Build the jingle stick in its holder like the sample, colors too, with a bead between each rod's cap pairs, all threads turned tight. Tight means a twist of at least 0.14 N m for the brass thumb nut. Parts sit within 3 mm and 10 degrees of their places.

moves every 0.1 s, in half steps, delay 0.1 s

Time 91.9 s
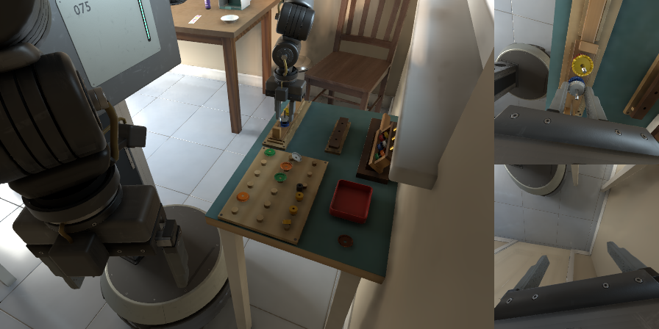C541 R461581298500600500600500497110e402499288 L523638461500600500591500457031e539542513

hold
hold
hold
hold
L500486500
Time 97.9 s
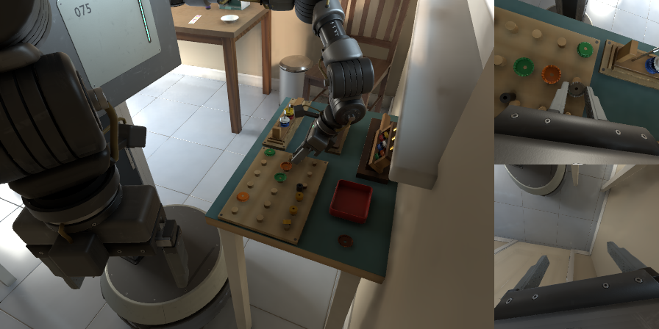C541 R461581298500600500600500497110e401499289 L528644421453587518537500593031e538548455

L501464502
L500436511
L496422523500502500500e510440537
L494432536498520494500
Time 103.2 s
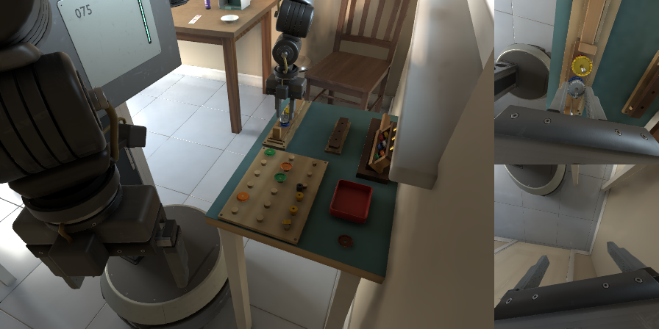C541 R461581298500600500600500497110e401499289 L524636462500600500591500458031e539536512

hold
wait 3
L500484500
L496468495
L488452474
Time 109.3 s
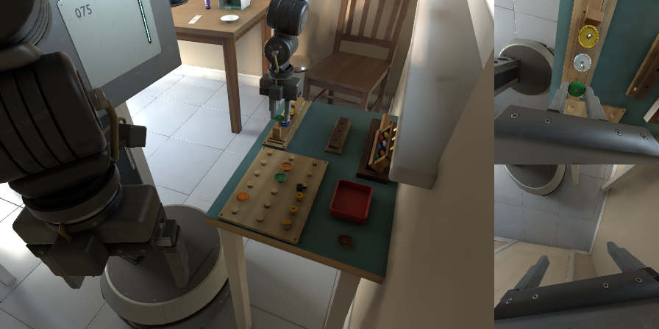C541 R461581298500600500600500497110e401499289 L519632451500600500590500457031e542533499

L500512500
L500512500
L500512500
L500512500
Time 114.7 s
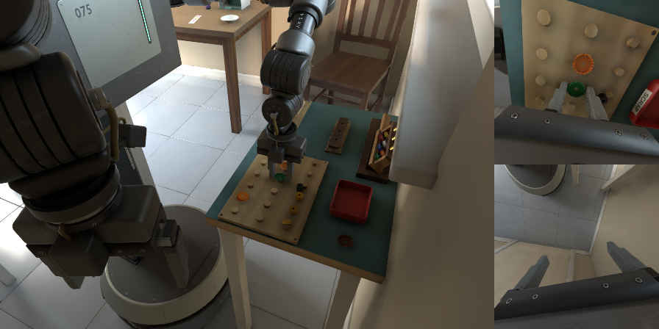C541 R461581298500600500600500497110e401499289 L514643400500600500591500458032e536542448

L500500500500500500490
L500500500500500500490
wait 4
L500484500
L500468506
L503446525
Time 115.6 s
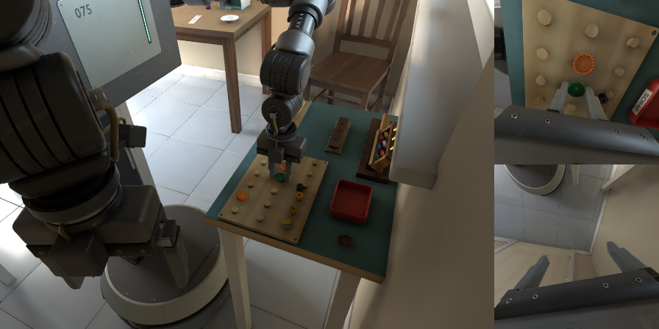C541 R461581298500600500600500497110e401499289 L514642400500600500591500458031e536541448

L504436550
L505442577
L508456600e520460588
L510472612e522468603
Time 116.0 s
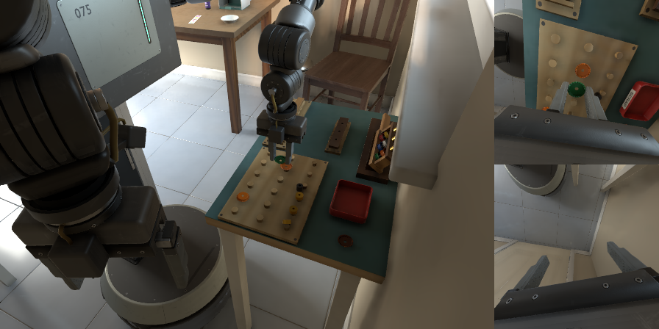C541 R461581298500600500600500497110e401499289 L515631411500600500591500458031e540532461

L509480614
L509484614
L508486612
L509490610
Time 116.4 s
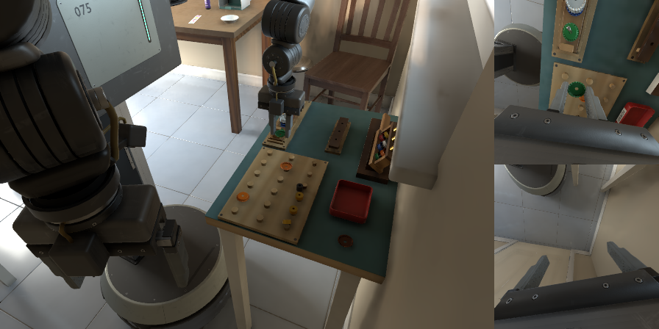C541 R461581298500600500600500497110e401499289 L517627433500600499591500458031e543529483

L506498600
L507510574
L504518545
L501514519
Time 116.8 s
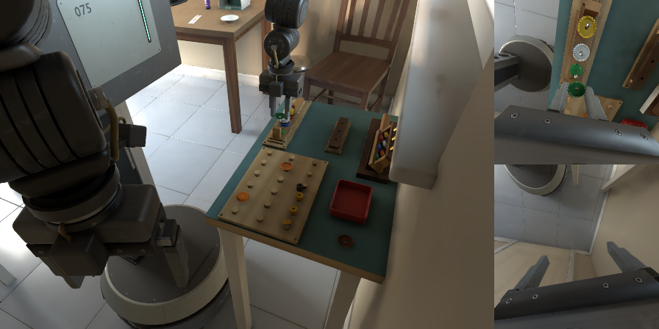C541 R461581298500600500600500497110e401499289 L519627450500600499591500458031e542531500

L500506504
Le499496498
hold
hold
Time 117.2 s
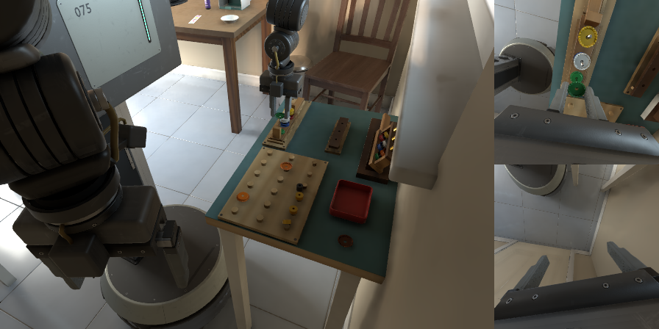C541 R461581298500600500600500497110e401499289 L519629451500600500591500458031e542531500

hold
hold
L500502500500502500500
L500506500
L501510502
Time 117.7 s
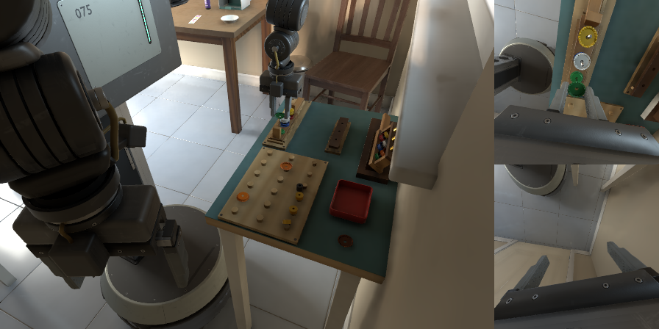C541 R461581298500600500600500497110e401499289 L519629451500600500590500457031e542531500

L501512502
L500512500
L500512500
L500512500
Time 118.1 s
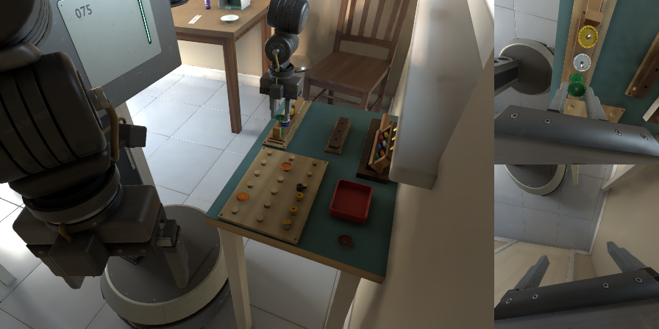C541 R461581298500600500600500497110e401499289 L519631452500600500590500457031e542533500

L500512500
L498512501
L498512501
L500512500
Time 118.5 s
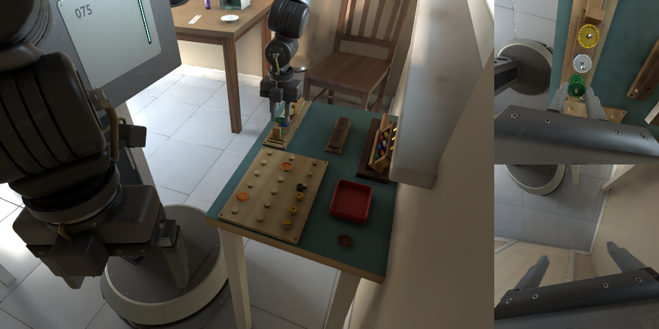C541 R461581298500600500600500497110e401499289 L519633452500600500590500457031e542535499

L500512500
L500514500
L500514500
L500512500
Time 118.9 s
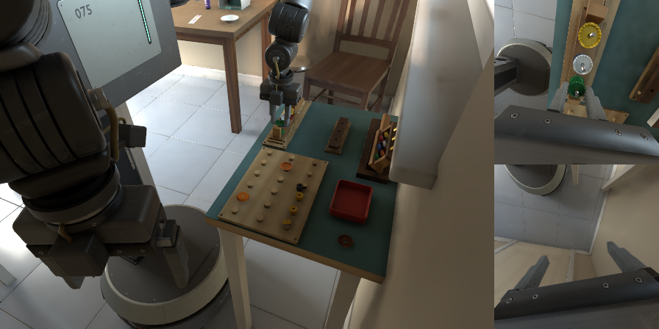C541 R461581298500600500600500497110e401499289 L519636452500600500590500457031e542537499

L500512500
L500512500
L500512500
L500512500
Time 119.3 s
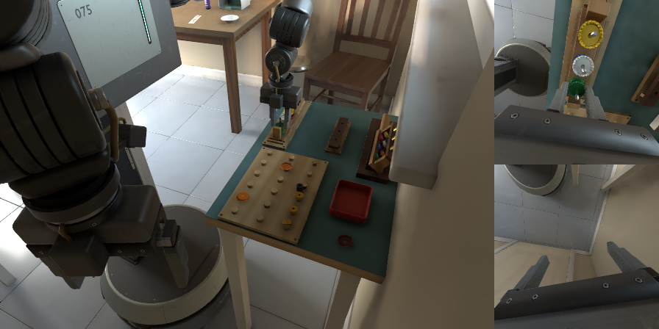C541 R461581298500600500600500497110e401499289 L519638452500600500590500457031e542539499

L500512500
L500512500
L500510500500500500512
hold
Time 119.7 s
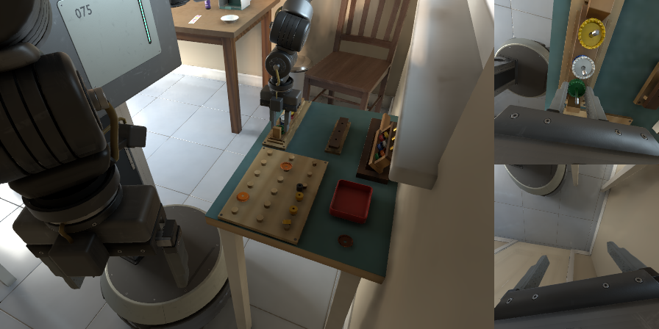C541 R461581298500600500600500497110e401499289 L519641452500600500590500457031e542541499

hold
hold
hold
hold
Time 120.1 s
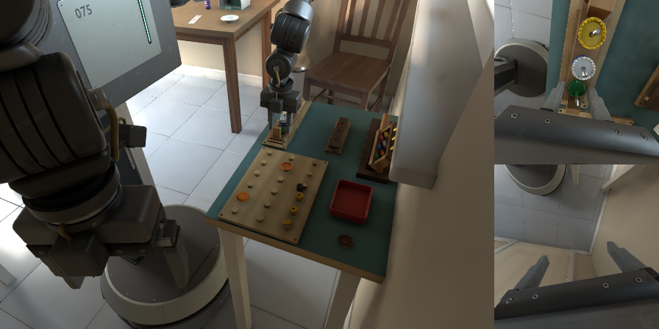C541 R461581298500600500600500497110e401499289 L519641452500600500590500457043e542541499

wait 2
L500482500e499482498
L499462498e499466496
L501438485e499448492
L503426467500502500496e498442477
L507442440500512500500e500450442
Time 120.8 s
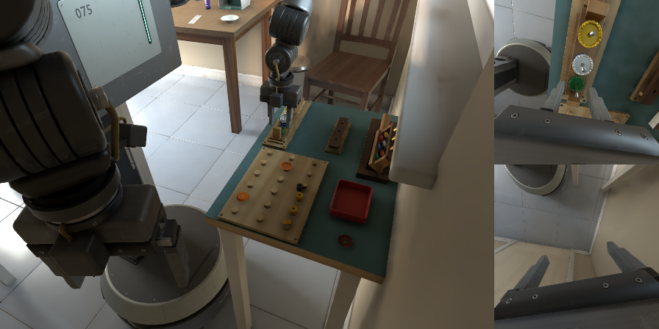C541 R461581298500600500600500497110e401499289 L519635451500600500590500457043e542536498

L510470413500524500493
L512494391500532500500
L513508382500532500497
L513514380500530500500
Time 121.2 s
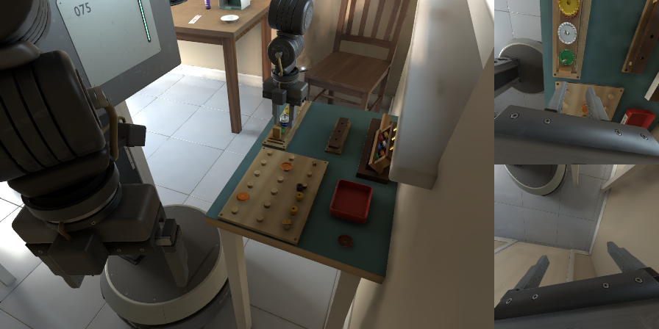C541 R461581298500600500600500497110e401499289 L521628433500600500582500443033e542530479

L513516380500530500497
L513516380500530500500
L513518382499532498497e473508393
L514524390497530499500
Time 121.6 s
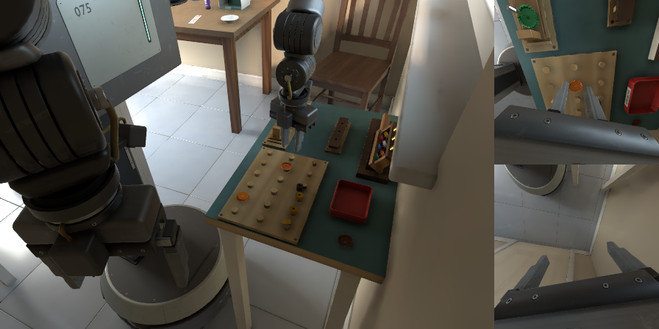C541 R461581298500600500600500497110e401499289 L523631409499600501569501428027e539532457

L513530403499526498500
L509532433500516500500
L504532460
L503522484
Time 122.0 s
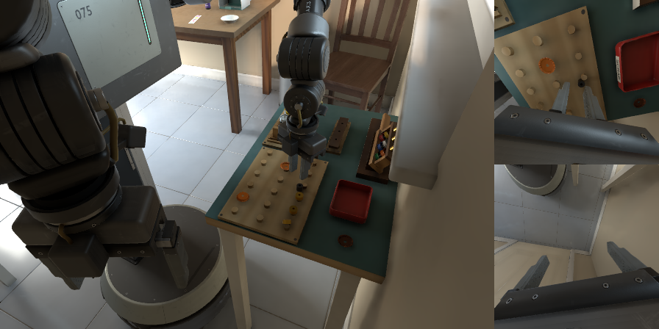C541 R461581297500600500600500497110e401500289 L525636392500600501557501418027e534537444

L500510496497500499500
hold
hold
hold
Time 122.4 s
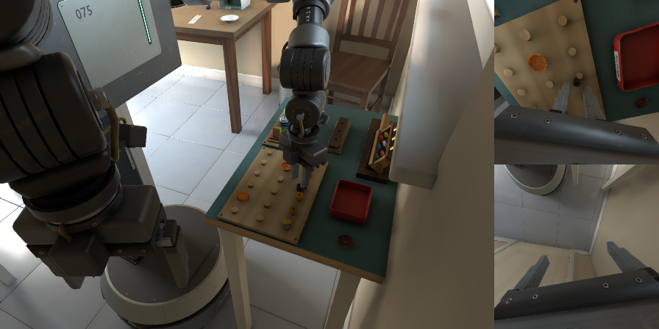C541 R461581298500600500600500497110e401500289 L525638391500600500557500418027e534538443

L500510500
L501522502
L501532502
L501530502
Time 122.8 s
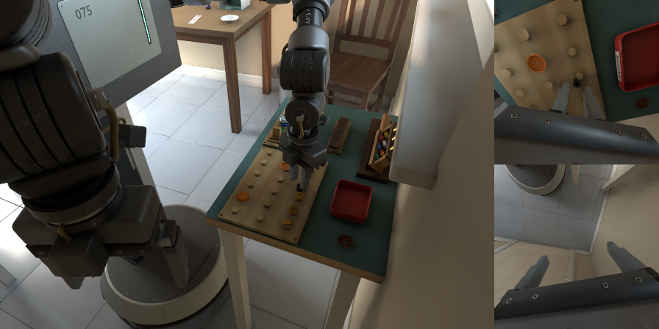C541 R461581298500600500600500497110e401500289 L525641391500600500557500418027e534541443

L500520500
hold
hold
L498500501500500500473
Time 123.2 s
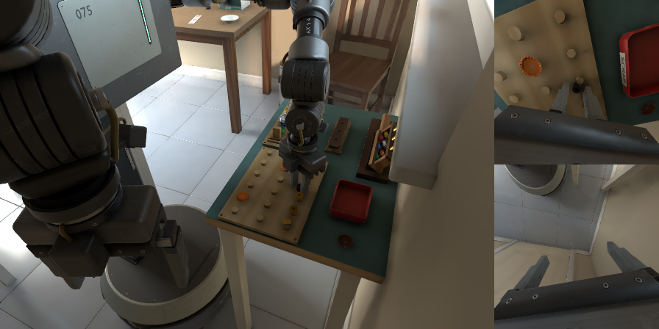C541 R461581298500600500600500497110e401500289 L525644391500600500557500418027e533542443

hold
hold
hold
hold
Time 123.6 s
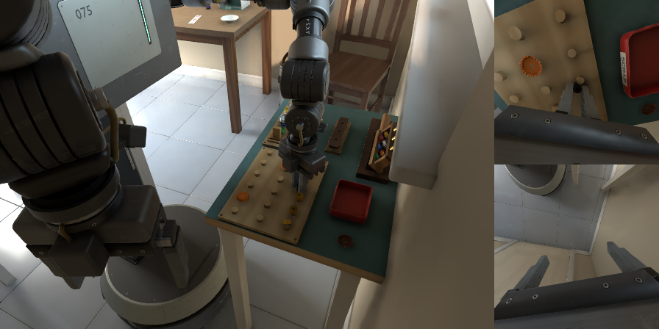C541 R461581298500600500600500497110e401500289 L525644391500600500557500418015e533543443

hold
L500484500
L501466504
L498442518
L495430538500498500500e515444541
L492436565500486500500e521444561
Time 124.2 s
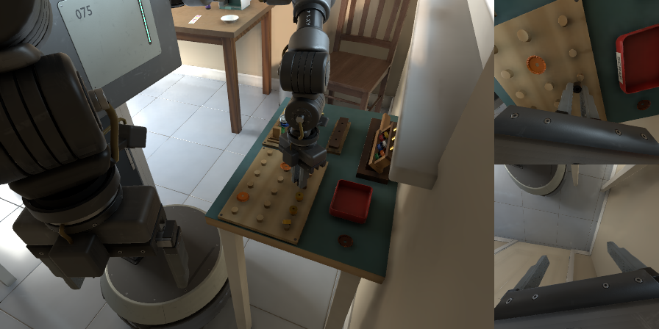C541 R461581297500600500600500497110e401500289 L525639392500600500557500418015e534538445

L491450589501474502500e527460582
L486470606501468502500e526476591
L487478612501468502500e525486600
L485484614500470500500e518490598
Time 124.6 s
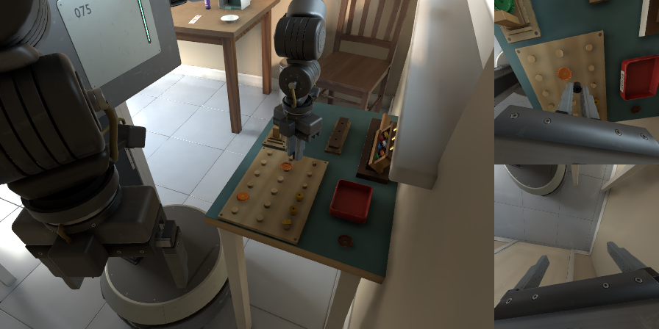C541 R461581298500600500600500497110e401499289 L523628410500600499570499428015e540529464

L487484612500472500500
L485486613503472501500
L487488612503472501500
L488492609503470501500
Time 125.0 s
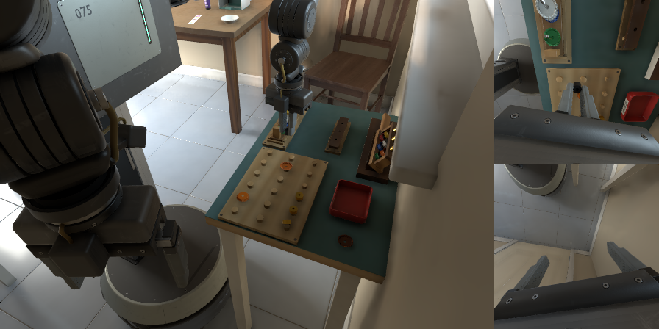C541 R461581298500600500600500497110e401499289 L521625429500600499581499441015e542528479

L488500599500470500500
L490510574500480500500
L493518545
L497514520
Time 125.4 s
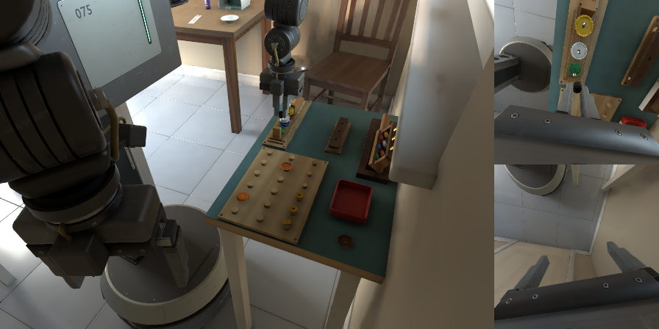C541 R461581298500600500600500497110e401499289 L518626449500600499590499457015e542530499

hold
hold
hold
hold
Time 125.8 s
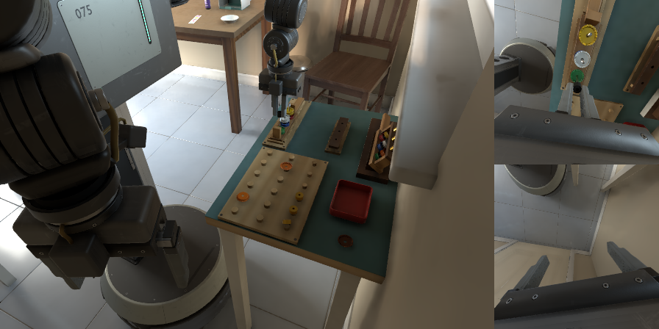C541 R461581298500600500600500497110e401499289 L518627451500600500590500457015e542531500

L502502499
L502504499
L500506500e501498497
L500508500
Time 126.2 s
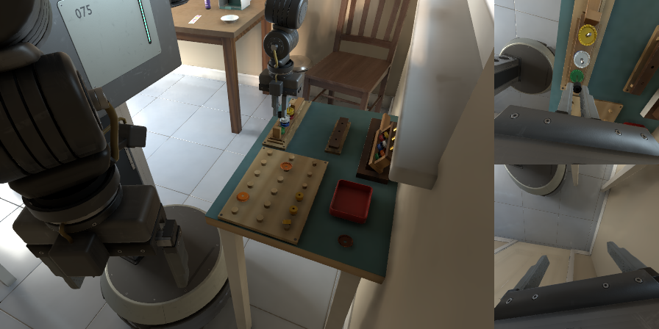C541 R461581298500600500600500497110e401499289 L518628451500600500590500457015e542531499

L500510500
L500512500
L500512500
L500512500
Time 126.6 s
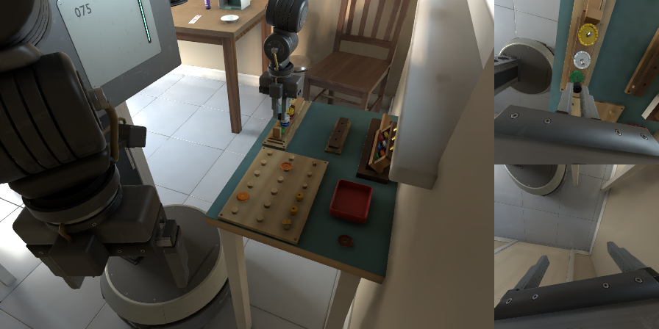C541 R461581298500600500600500497110e401499289 L518630451500600500590500457015e542532499

L500512500
L500512500
L498512501
L498512501
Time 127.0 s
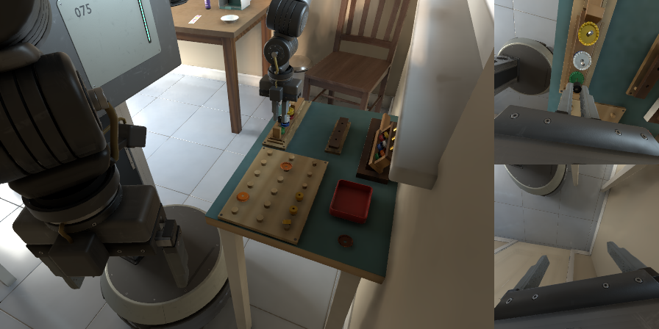C541 R461581298500600500600500497110e401499289 L518632451500600500590500457015e542534498

L500512500
L500512500
L500512500
L500512500
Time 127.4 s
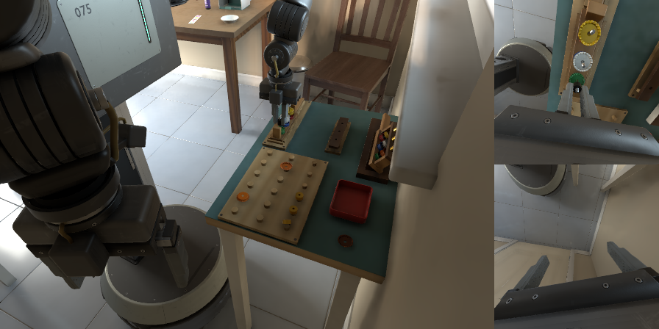C541 R461581298500600500600500497110e401499289 L518635451500600500590500457015e542536498

L500512500
L500512500
L500512500
L500512500
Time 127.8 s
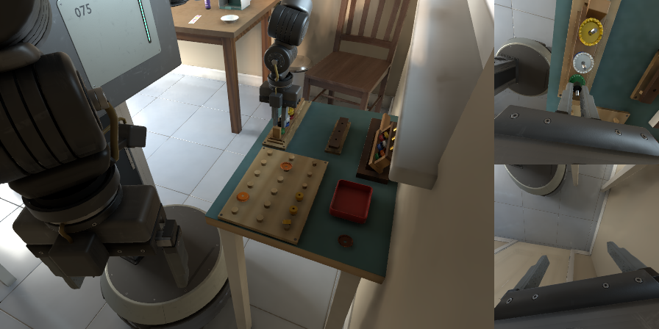C541 R461581298500600500600500497110e401499289 L518637451500600500590500457015e542538498

L498512501
L498512501
L501510502500500500512
hold
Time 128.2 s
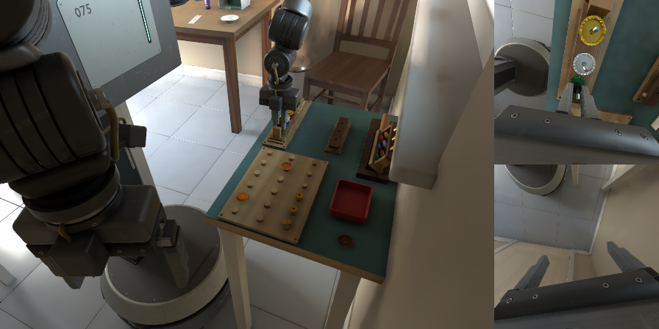C541 R461581298500600500600500497110e401499289 L518639451500600500590500457015e543540498

hold
hold
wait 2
L500484500
L499466496
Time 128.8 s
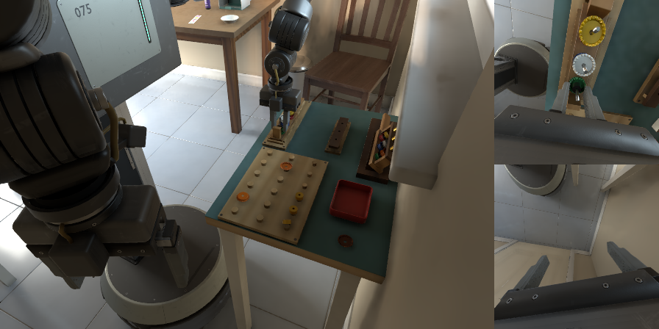C541 R461581298500600500600500497110e401499289 L518639451500600500590500457027e543540498

L492442484
L483434466501500502504e500442460
L472448436
L462472410500500500506
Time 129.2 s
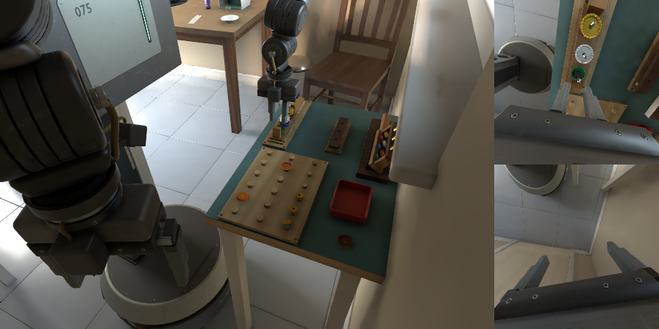C541 R461581298500600500600500497110e401499289 L516629447500600500590500457027e542533495

L455496397
L454506394500500500503
L452512394e481508370
L452512394e472510376
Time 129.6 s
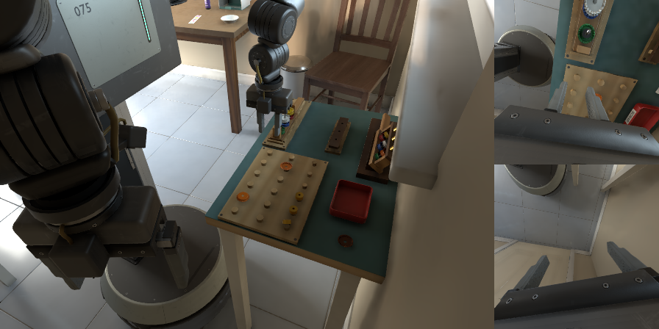C541 R461581298500600500600500497110e402499289 L507628424500600500590500457036e541531466

L454512395e467508384
L454512394498500501505
L454514394
L455518397
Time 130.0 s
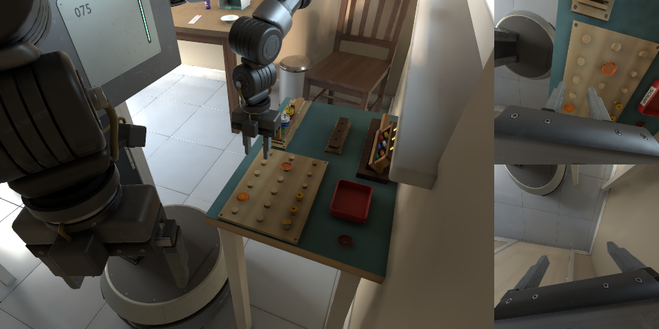C541 R461581298500600500600500497110e401499289 L499630406500600500590500457041e536532449

L458522405
L465526417
L474532442
L485530465500500500503
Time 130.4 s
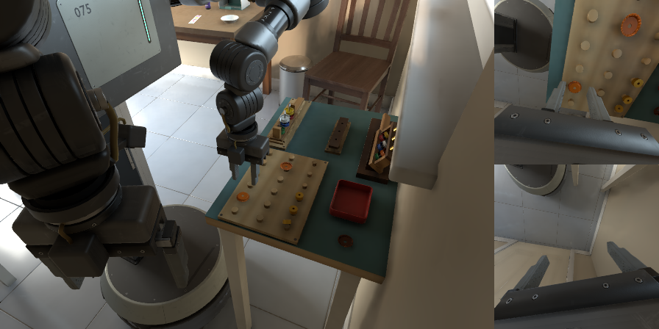C541 R461581298500600500600500497110e401499289 L491635389500600500590500457041e527538432

L492522486
hold
hold
hold
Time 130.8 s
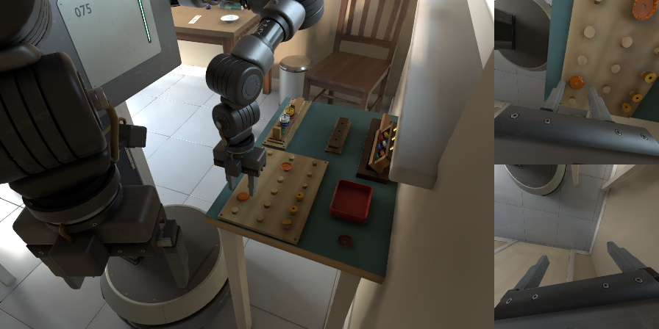C541 R461581298500600500600500497110e401499289 L489638386500600500590501457044e524541427

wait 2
L501512502
L501524502e498512494
L501534502
L502532499
